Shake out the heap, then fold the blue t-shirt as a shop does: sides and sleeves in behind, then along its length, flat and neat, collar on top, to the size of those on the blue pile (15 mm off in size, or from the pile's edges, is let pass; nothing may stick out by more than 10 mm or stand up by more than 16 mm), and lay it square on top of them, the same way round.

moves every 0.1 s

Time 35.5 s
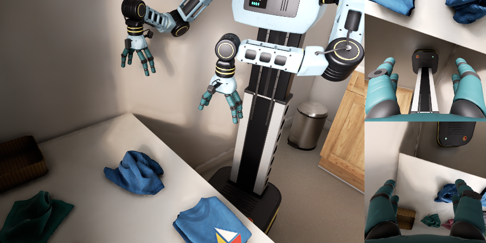C534 R461610504500600500581500441112t519434631i519566631m481566631r481434631e500582565 L538622443500600500419500559112t519566631i519434631m481434631r481566631e613567424

R502499500 L502499500
R506500496e498499499 L506500496
R512501489e495496499 L512500490
R519503481e491493499 L519501484
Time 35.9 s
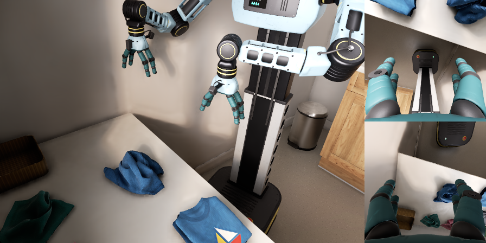C534 R463611502500600500581500441112t519434631i519566631m481566631r481434631e500582565 L540622441500600500419500559112t519566631i519434631m481434631r481566631e614567423

R525504475e488491497 L524502478
R529505471e486490494 L528503474
R532505468e486491490 L531503471
R534506465e486492484 L534503470
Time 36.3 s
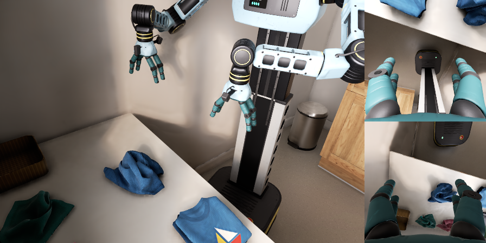C534 R473613492500600501581501441112t519434631i519566631m481566631r481434631e495579563 L549623432500600500419500559112t519566631i519434631m481434631r481566631e624566420

R537506463e487493479 L536503468
R538507462e487494474 L537503466
R540507460e487493470 L538503464
R540508459e489494466 L539503464
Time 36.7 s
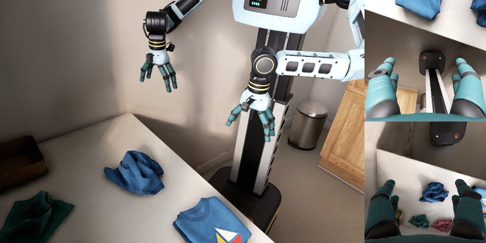C534 R485615479500600501581501441112t519434631i519566631m481566631r481434631e491577555 L562624420500600500419500559112t519566631i519434631m481434631r481566631e636564417

R540507459e497500462 L539503464
R540507460 L539503464
R539507460 L538503465
R538507461 L537503466
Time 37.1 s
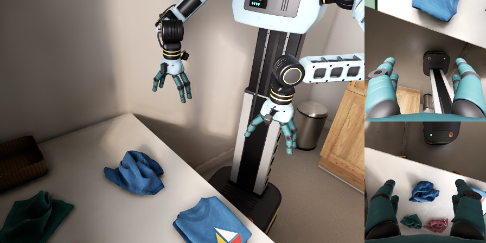C534 R498618466500600501581500441112t519434631i519566631m481566631r481434631e492578542 L574625408500600500419500559112t519566631i519434631m481434631r481566631e649560416

R536507463 L535503468
R533506466 L532503470
R531506469 L530503473
R527505473 L526502476
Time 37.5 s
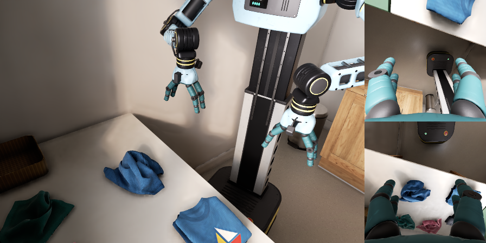C534 R509621454500600501581500441112t519434631i519566631m481566631r481434631e497580529 L585627398500600500419500559112t519566631i519434631m481434631r481566631e657557417

R524504476 L523501479
R518503483 L517500485
R510501491 L510500492
hold
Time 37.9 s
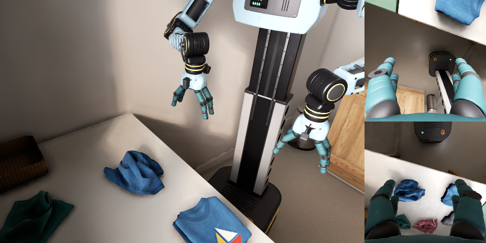C534 R515622448500600501581500441112t519434631i519566631m481566631r481434631e502581522 L591627392500600500419500559112t519566631i519434631m481434631r481566631e661555418

hold
L499499502
hold
hold
hold
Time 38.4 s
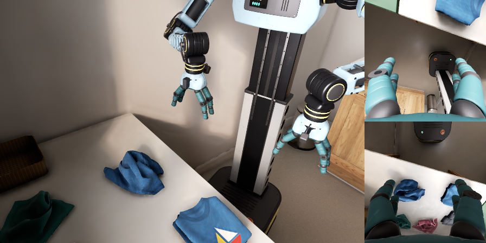C534 R515622448500600500581500441112t519434631i519566631m481566631r481434631e502581522 L591627393500600500419500559112t519566631i519434631m481434631r481566631e661555418

L500499502
R500499503
hold
L500499502
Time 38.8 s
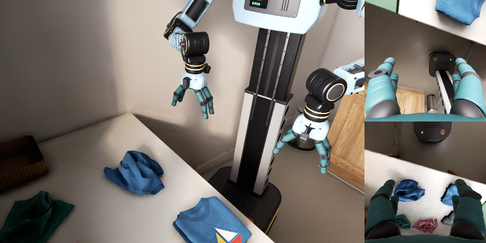C534 R515622448500600500581500441112t519434631i519566631m481566631r481434631e501581522 L591627393500600500419500559112t519566631i519434631m481434631r481566631e661555418

hold
hold
B501500499
B506500495
B515501488
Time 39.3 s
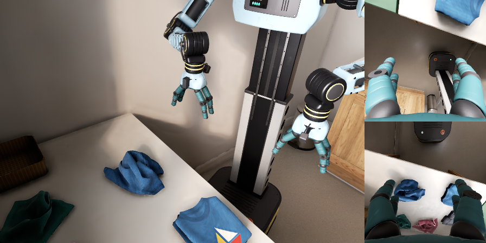C534 R515622448500600500581500441112t519434631i519566631m481566631r481434631e501581522 L590627393500600500419500559112t519566631i519434631m481434631r481566631e660555417

B525502480
B535502473
B543502467
B548502463
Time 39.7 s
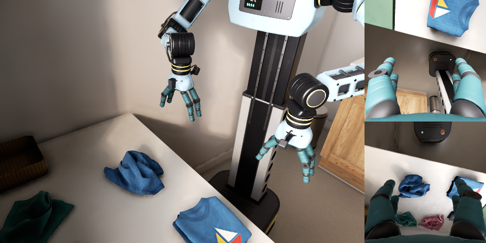C534 R502621443500600500576500435112t519434631i519566631m481566631r481434631e494581518 L573627382500600500424500565112t519566631i519434631m481434631r481566631e645555402

B551502460
B553501458
B552501459
B548501462
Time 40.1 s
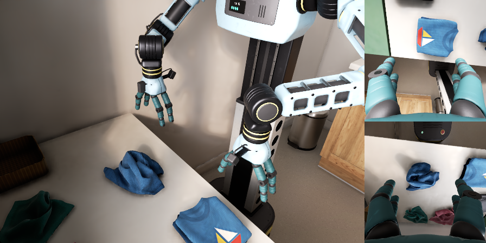C534 R480622438500600500568500427112t519434631i519566631m481566631r481434631e481581513 L543627369500600500432500573112t519566631i519434631m481434631r481566631e617555380

B543502466
R502499502 B536502471
B528502478
B518501486
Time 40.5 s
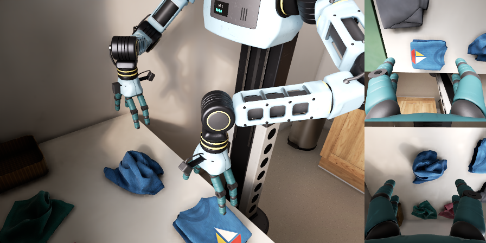C534 R464622435500600500561500421112t519434631i519566631m481566631r481434631e472581511 L521627361500600500439500579112t519566631i519434631m481434631r481566631e596555366

hold
hold
hold
hold
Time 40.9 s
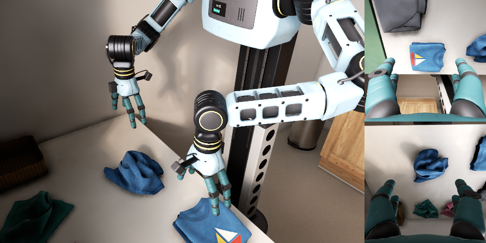C534 R463621436500600500561500420112t519434631i519566631m481566631r481434631e471581511 L519627361500600500439500580112t519566631i519434631m481434631r481566631e594554364

hold
hold
hold
hold
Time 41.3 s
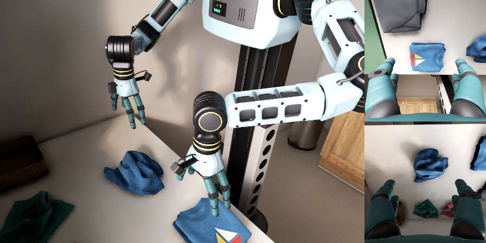C534 R462622435500600500561500420112t519434631i519566631m481566631r481434631e471581510 L518627360500600500439500580112t519566631i519434631m481434631r481566631e593555364

hold
R506500499t500506500i500494500m500494500r500506500
R510501494t500512500i500488500m500488500r500512500
R516503489t500511500i500489500m500489500r500511500
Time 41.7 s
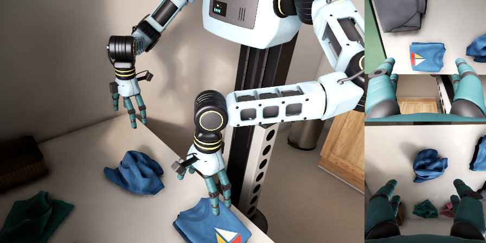C534 R464622434500600500561500420103t519441632i519560632m481560632r481440632e471581509 L519627361500600500439500580112t519566631i519434631m481434631r481566631e594555364

R519504486t500511500i500489500m500489500r500511500
R523504484t500511500i500489500m500489500r500511500
R524504484t500511500i500489500m500489500r500511500
R526504483t500511500i500490500m500490500r500510500
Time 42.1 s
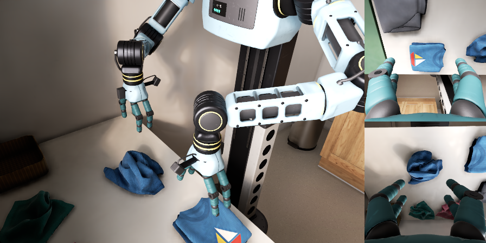C534 R470623429500600500561500420076t519455631i519547632m481547632r481453632e474582504 L519627360500600500439500580112t519566631i519434631m481434631r481566631e593555364

R527504482t500511500i500490500m500490500r500510500
R526505482t500511500i500489500m500489500r500511500
R526504482t500506500i500489500m500489500r500511500
R524504484t500505499i500496499m500496499r500504499
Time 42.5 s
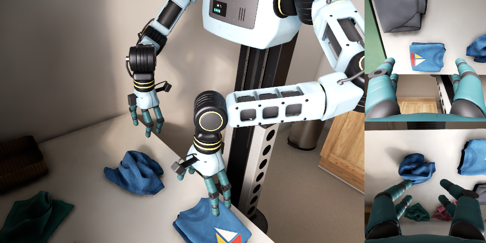C534 R478625423500600500561500420053t519467632i519536632m481536632r481464632e478583498 L519627360500600500439500580112t519566631i519434631m481434631r481566631e593555364

R523503485t500504499i500495499m500495499r500505499
R520503488t500504499i500495499m500495499r500505499
R517503490t500510498i500484497m500484497r500516497
R510502494t500503500i500495500m500495500r500505500
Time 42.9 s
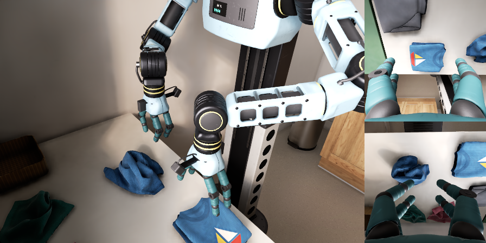C534 R486626417500600500561500420037t519474630i519527630m481527630r481473630e481583493 L519627360500600500439500580112t519566631i519434631m481434631r481566631e593555364

Rt500497501i500502501m500502501r500498501
hold
hold
Rt500499500
